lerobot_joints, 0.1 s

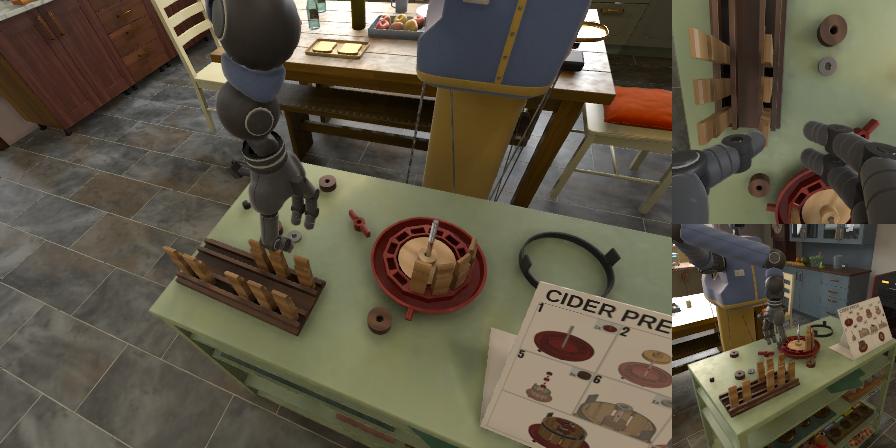R joints 116 28 -125 88 -71 26 -34, 852 -211 179, -6 1 -100, -100 -1 6, 36, tips 0 -30 177, 15 29 178, -15 29 178. Torso joints 669. Camera 1145 64 652, -55 -34 -77, -43 90 -9
{"j1.pos": 116.0, "j2.pos": 27.9, "j3.pos": -124.7, "j4.pos": 88.2, "j5.pos": -70.6, "j6.pos": 26.0, "j7.pos": -33.8, "grip.pos": 24, "thumb_x.pos": 0.0, "thumb_y.pos": -30.2, "thumb_z.pos": 176.8, "index_x.pos": 15.2, "index_y.pos": 28.6, "index_z.pos": 178.2, "middle_x.pos": -15.2, "middle_y.pos": 28.5, "middle_z.pos": 178.1, "t1.pos": 669.0}

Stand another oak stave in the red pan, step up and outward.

{"j1.pos": 116.2, "j2.pos": 30.3, "j3.pos": -126.5, "j4.pos": 86.0, "j5.pos": -71.2, "j6.pos": 26.1, "j7.pos": -38.7, "grip.pos": 24, "thumb_x.pos": 0.0, "thumb_y.pos": -30.3, "thumb_z.pos": 176.8, "index_x.pos": 15.2, "index_y.pos": 28.7, "index_z.pos": 178.1, "middle_x.pos": -15.2, "middle_y.pos": 28.7, "middle_z.pos": 178.1, "t1.pos": 669.0}
